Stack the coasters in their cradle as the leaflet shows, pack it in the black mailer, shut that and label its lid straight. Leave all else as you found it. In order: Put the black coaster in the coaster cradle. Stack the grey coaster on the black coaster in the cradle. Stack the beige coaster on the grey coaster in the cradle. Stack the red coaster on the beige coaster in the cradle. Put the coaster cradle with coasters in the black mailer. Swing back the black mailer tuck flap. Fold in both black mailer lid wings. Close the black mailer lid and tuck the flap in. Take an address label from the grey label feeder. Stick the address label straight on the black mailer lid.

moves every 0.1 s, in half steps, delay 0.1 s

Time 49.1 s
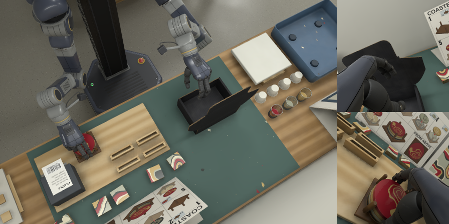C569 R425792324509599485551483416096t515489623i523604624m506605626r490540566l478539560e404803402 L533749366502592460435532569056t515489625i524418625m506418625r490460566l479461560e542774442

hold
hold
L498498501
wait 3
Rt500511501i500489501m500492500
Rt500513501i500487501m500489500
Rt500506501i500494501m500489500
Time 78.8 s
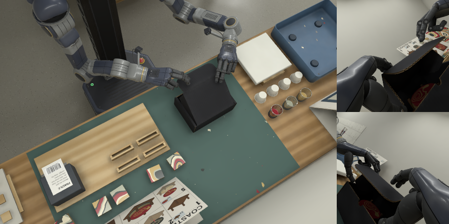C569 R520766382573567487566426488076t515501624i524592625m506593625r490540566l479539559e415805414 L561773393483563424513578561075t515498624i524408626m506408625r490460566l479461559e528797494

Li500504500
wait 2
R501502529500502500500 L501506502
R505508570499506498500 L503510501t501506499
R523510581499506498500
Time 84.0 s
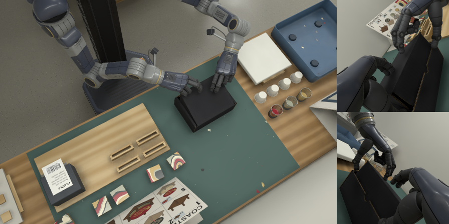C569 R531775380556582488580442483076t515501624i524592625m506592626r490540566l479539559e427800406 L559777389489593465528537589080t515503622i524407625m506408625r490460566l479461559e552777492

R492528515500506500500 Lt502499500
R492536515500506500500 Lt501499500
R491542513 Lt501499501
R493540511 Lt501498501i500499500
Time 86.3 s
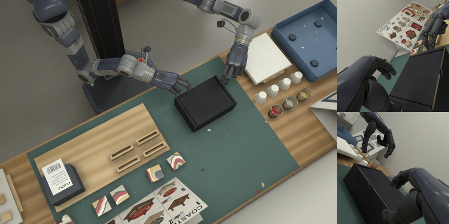C569 R520776380557580483577440478052t515519624i523585626m506588625r490540565l479539558e418804413 L568767391485589456529547584064t515498624i524418626m506419625r490460566l479461559e554774491

R430486430500510492500t500502500i500489500m500488500 L527500494485502505500i500505500m500505500e500502492
R429496426500510492500i500499500m500499500l501500500 L514498498i500505500m500505500
R428500424499510490500t501511498i500497499m500497499r500500498l501500498 Li500505500m500505500
R428502422497510490500t500499500m500499500r501500500l501500500 Li500506500m500505500
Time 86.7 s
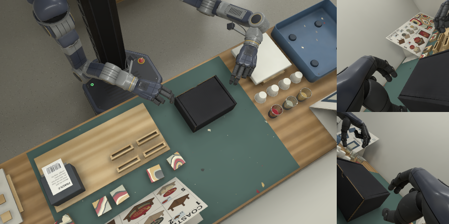C569 R505772365561576479571436472039t515521624i524575626m506576625r490540566l478539560e412805414 L576766389481582446528557577059t515498624i524424626m506426625r490460566l479461559e554775489

R430504421498510492500t500503499i500494499m500495499r500500499l500500499 Li500506500m500505500
R430504421500510492500t499495501i500498500m500497500r500500501l500500501 Li500506500m500505500
R430504421499510490500t500504500m500499500r499500500l500501500 Li500506500m500505500
R430502423499510490500t500497501m500499501r500500501l500500501 Li500506500m500505500
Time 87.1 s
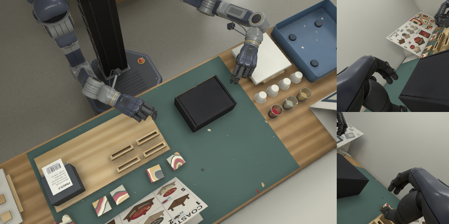C569 R489773347564572473564430468033t515524624i523571625m506573625r490540565l479539559e409806416 L576766389481582446528557577052t515498624i524431626m506432625r490460566l479461559e554775489

R430502423500510492500 Li500506500m500505500
R427502426498510492500 Li500506500m500505500
R424502431497510490500 Li500506500m500505500
R416502444500510492500 Li500506500m500505500
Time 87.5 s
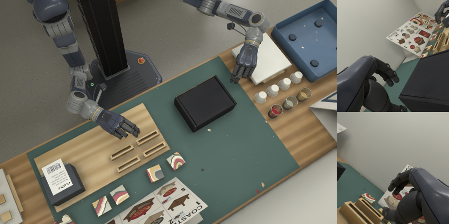C569 R474773330567567467557426464035t515522625i523572625m506572626r490540566l479539560e409806413 L576766389481582446528557577045t515498624i524438626m506438625r490460566l479461559e554775489

R406502460500510492500 Li500506500m500505500
R399502472498508492500 Li500506500m500505500
R397504477498508494500 Li500506500m500505500
R395502480500508494500 Lm500506500
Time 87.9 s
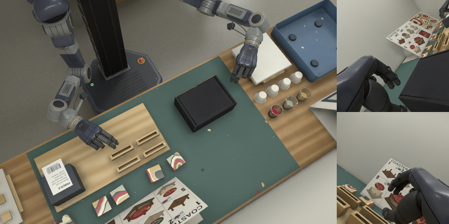C569 R454774320568562462549422461035t515522625i523572625m506572626r490540566l479539560e407805411 L576766389481582446528557577038t515498624i524445626m506444626r490460566l479461559e554775489

R395502480500508492500 Lt500493500i499504498m500502499r500500499
R395502480500508492500 Lt500497500i500502499m500502500r500501500
R395504480500508494500 Lt500493500m500501500r500501500
R394502482500508494500 Lt500489500r500500501
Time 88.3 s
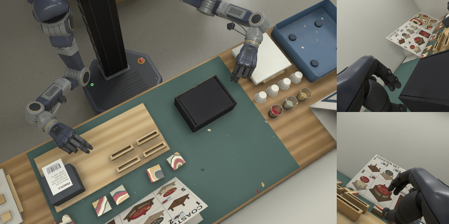C569 R431774316569558457542419459035t515521625i523572625m506572626r490540566l479539560e406805407 L576766389481582446528557577029t515494625i523451625m506449625r490460566l479461559e554775489

R394502482500508494500 Lt500489500r500499500
R398502481498508494500 Lt500488500
R404502481498508494500 Lt500489500
R424502486500506494500 Lt500490500
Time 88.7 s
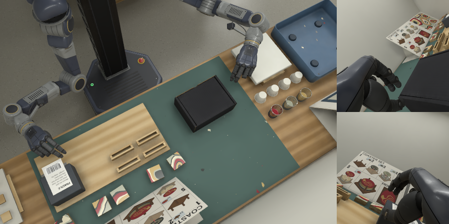C569 R408774311569554452535417457035t515521625i523572625m506572626r490540566l479539560e402802399 L576766389481582446528557577018t515483625i524450625m506450625r490460566l479461559e554775489

R449502491 Lt500491500
R474500498500502500500 Lt500491500
Lt500492500
Lt500492500
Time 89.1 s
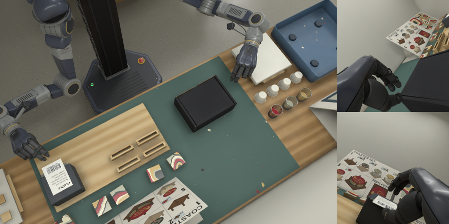C569 R396775309569552450532416456035t515521625i523572625m506572626r490540566l479539560e398800394 L575766389481582446528557577006t515471625i524450625m506450625r490459566l479461559e554775489

Lt500493500
Lt500493500
Lt500493500
Lt500496499i499501500m500501499
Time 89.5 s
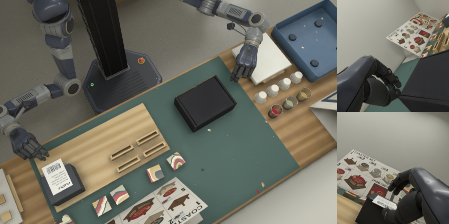C569 R396775309569552450532416456035t515521625i523572625m506572626r490540566l479539560e398800394 L576766389481582446528557577000t515462625i524450625m506450625r490459566l479461559e554775489

L499498503t501490496i498504498m500504497r500500498l500500499
Lt501487495i498506498m499506497r500500497l500500497
Lt501489496m499505498l501500497
Lt500497499i500502499m500501500r500500497l501499497
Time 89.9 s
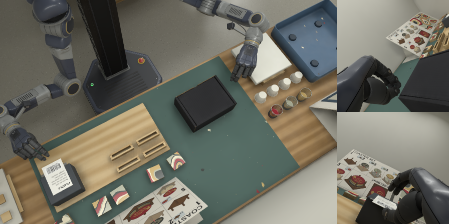C569 R396775309569552450532416456035t515521625i523572625m506572626r490540566l479539560e398800394 L575766389481582446528557577000t515458624i523450625m506451625r490460564l478461557e554775489

Lr500500497l501499498
R499502498497500499500t500506500i500496501m500494500 Lr500500497l500499498
R501510496496502495500 Lr500499498
R504520492493502490500i500495500m500494500
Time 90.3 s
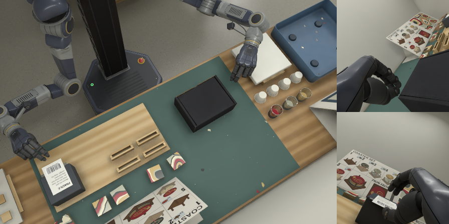C569 R396775309569551449531415457031t515524625i524570626m506569626r490540566l479539560e398800394 L575766389481582446528557577000t515459624i524450625m507450625r490460561l479460555e554775489

R508528485490502486500t500505500i500493500m500494500
R512530479490502486500t500505500i500493500m500494500
R516522476491502492500i500494500m500494500
R514510477t500505500i500493500m500494500 Lr499500500
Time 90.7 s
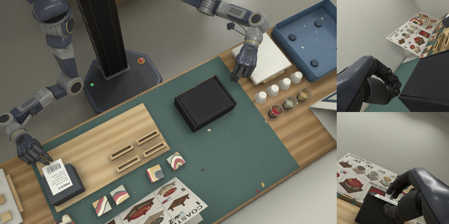C569 R398781305573541445523410463017t515530625i524562626m506562626r490540566l479539560e400801396 L575766389481582446528557577000t515459624i524450625m507450625r490459560l479459554e554775489

R509502482499500498500t500505500i500493500m500494500 Ll500500501
R505500490499500498500t500505500i500493500m500494500
Rt500505499i500493499m500494499
Rt500505499m500499499
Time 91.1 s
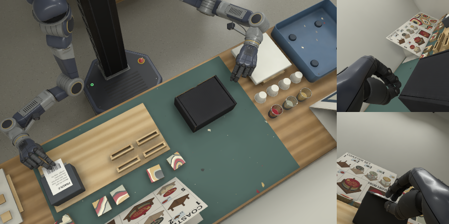C569 R400782301573539444521409464004t516536625i524554626m506555626r490540566l479539560e401800395 L576766389481582446528557577000t515459624i524450625m507450625r490459560l478459555e554775489

Rt499505500
Rt500505499i499497499m500496498r500500499l500500499
Rt501510496i498494498m500492497r500500497l501500497
Rt502516493i498491496m499489495
Rt502515494r500500497l501501497
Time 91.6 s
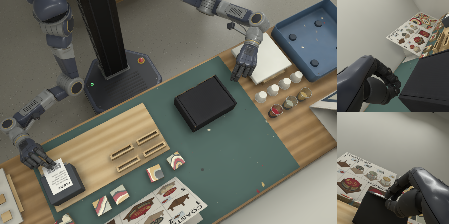C569 R400782301573539444521409464000t515539624i524551625m506554625r490540565l479539559e401800395 L576766389481582446528557577000t515459624i524450625m507450625r490459560l478459555e554775489

R500496500r500500497l501500497
R500488500i497493497r500500497 L498498501
R500474500m500492496r500500497l500500498
R501458497r500500497l500500498
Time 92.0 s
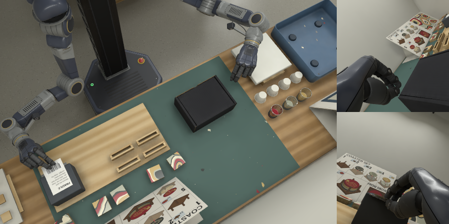C569 R401780301573539444521409464000t515540624i524550625m505552625r490540561l479539555e401800395 L576766389481582446528557577000t515459624i524450625m507450625r490459560l478459555e554775489

R501442497
R503434495i498492497m500494497r500501498l500501498
R508434498
R523440506
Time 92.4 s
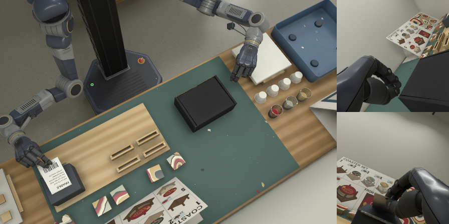C569 R401769300573540444522409464000t515540623i523551625m506551625r490540558l479540553e400799391 L575766389481582446528557577000t515459624i524450625m507450625r490459560l478459555e554775489

R541450519t502513495r499501498l500501499
R563468535
R580482549
R587486557r500502499l500501499
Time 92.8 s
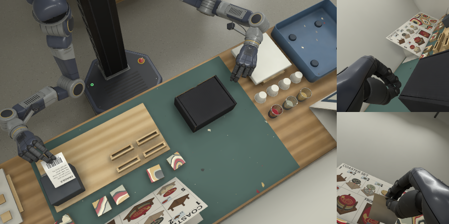C569 R413758305573540444522409464000t515540623i523551625m506551625r490541556l478541551e405801397 L575766389481582446528557577000t515459624i524450625m507450625r490459560l478459555e554775489

R587486559
R589488556
R588490554
R589490556
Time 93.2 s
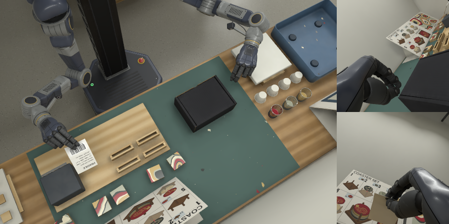C569 R430756315573540444522409464000t515540623i523551625m506551625r490543556l478542550e407805409 L576766389481582446528557577000t515459624i524450625m507450625r490459560l478459555e554775489

R589488556
R587488557
R586488555500500500500
R588490554
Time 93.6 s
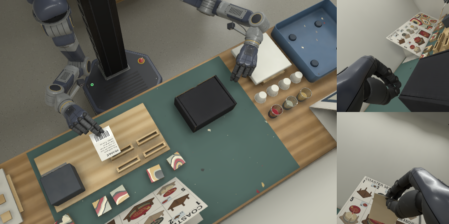C569 R453753329573540444522409464000t515540623i523551625m506551625r490543556l478542550e405807424 L576766389481582446528557577000t515459624i524450625m507450625r490459560l478459555e554775489

R588490554
R587490557
R586490555
R582496550501500497500
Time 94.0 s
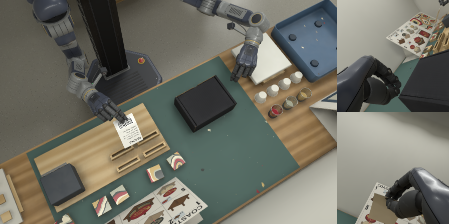C569 R471751339573540444522409464000t515540623i523551625m506551625r490543556l478542550e402807428 L576766389481582446528557577000t515459624i524450625m507450625r490459560l478459555e554775489

R579502547
R576506543501502497500
R574508542503502495500
R576510543503502495500
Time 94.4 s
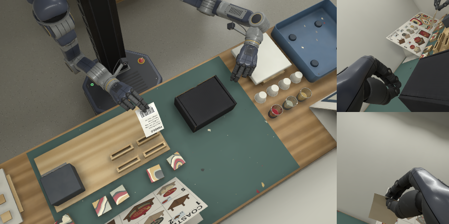C569 R489752350573539445520409463000t515540623i523551625m506551625r490543556l478542550e402807426 L576766389481582446528557577000t515459624i524450625m507450625r490459560l478459555e554775489

R581512544503502495500
R586510547503502495500
R588510548503504495500
R588510548505504494500e558492492
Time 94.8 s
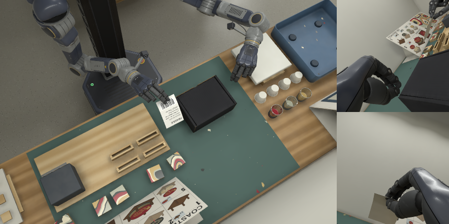C569 R508754360574538445517410461000t515540623i523551625m506551625r490543556l478542550e408807422 L576766389481582446528557577000t515459624i524450625m507450625r490459560l478459555e554775489

R588508548504502492500e562490498
R586508549
R586510549503502495500
R580512542503502495500i499491496m500495498
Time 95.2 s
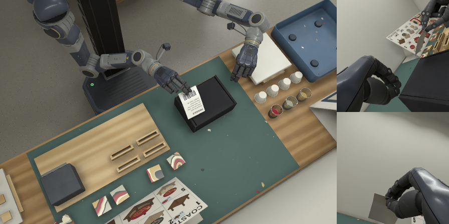C569 R531757372575536444512410458000t515540623i523551625m506551625r490543556l478542550e425803420 L576766389481582446528557577000t515459624i524450625m507450625r490459560l478459555e554775489

R566516532503500495500
R544518520
R521514506
R504508499
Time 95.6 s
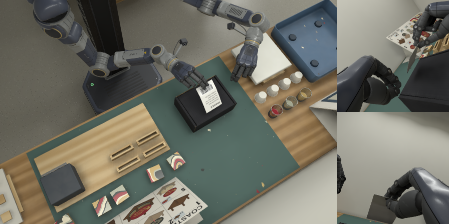C569 R544760377576535444509410457000t515540623i524550625m506552625r490543556l478542550e432801420 L576766389481582446528557577000t515459624i524450625m507450625r490459560l478459555e554775489

R497504499500500500500
hold
hold
Ri497493497m499493496
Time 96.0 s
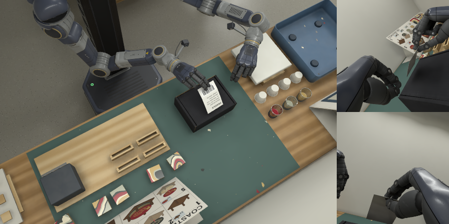C569 R545761377576535444509410457000t515540623i524550625m506552625r490543556l478542550e432801420 L576766389481582446528557577000t515459624i524450625m507450625r490459560l478459555e554775489

hold
hold
R496498499
hold
